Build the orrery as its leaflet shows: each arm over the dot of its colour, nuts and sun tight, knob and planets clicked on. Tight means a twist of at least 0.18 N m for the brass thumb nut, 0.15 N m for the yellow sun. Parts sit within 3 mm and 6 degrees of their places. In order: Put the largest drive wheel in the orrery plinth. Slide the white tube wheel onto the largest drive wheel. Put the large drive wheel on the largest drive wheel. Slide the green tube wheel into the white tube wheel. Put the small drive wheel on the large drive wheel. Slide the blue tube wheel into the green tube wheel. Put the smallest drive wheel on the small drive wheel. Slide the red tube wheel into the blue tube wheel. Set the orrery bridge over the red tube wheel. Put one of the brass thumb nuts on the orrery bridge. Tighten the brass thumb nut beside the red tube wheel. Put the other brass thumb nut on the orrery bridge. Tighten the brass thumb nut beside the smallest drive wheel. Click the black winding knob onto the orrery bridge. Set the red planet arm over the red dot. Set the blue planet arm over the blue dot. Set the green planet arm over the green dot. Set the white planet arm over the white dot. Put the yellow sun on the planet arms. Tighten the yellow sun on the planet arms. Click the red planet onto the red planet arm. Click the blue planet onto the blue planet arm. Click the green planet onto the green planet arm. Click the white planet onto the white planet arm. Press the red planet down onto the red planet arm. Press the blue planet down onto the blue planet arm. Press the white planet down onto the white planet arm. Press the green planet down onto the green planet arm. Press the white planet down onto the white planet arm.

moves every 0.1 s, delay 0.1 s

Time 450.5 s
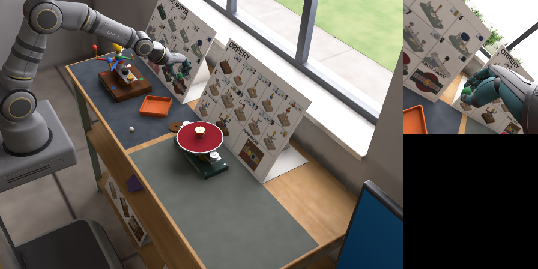C542 R482726577512598513591484537014t512524604i520550606m505551605e396643525

B497525500
B498518500
B499511500
hold
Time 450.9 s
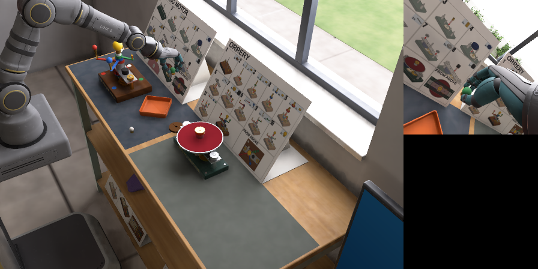C542 R477726585512598513591484537014t512524604i520550606m505551605e390643534

hold
hold
hold
R493497505i499494498m501498500
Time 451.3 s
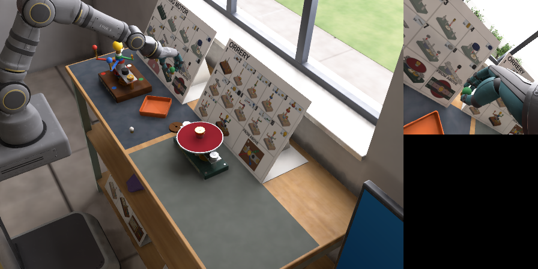C542 R476726585512598513591484537014t512524604i520550606m505551605e389643535

R486495511500499500500
R473493520500498500500
R463492528500498500500
R454492534500497500500
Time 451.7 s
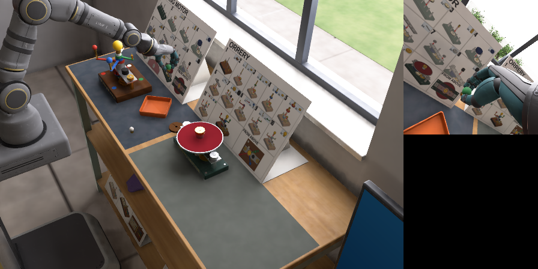C542 R471725589512598513591484538014t512524604i520550606m506552606e386642536

R450492538500497500500t502506499i499495499
R448493539500497500500
R448493540500497500500
R448494539500497500500t502507498
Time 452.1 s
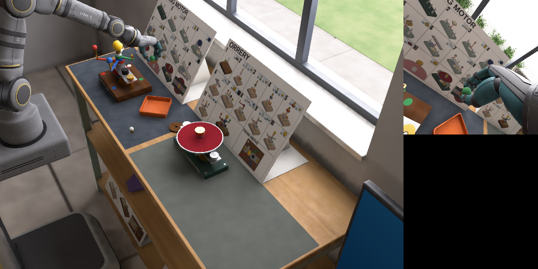C542 R458722599511598514590484541014t512523604i520550606m506551606e374640542

R451495537500497500500
R459497531500497500500
R468499524
R481500514
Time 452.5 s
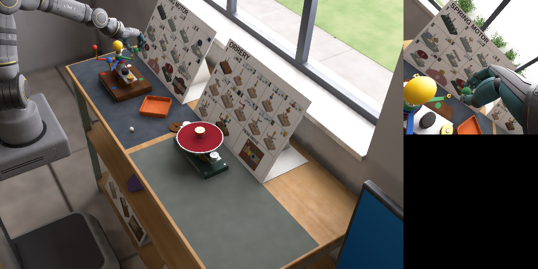C542 R441721612511598514588484544014t513523604i520550606m506551606e362641547

R491500507
hold
hold
hold
hold
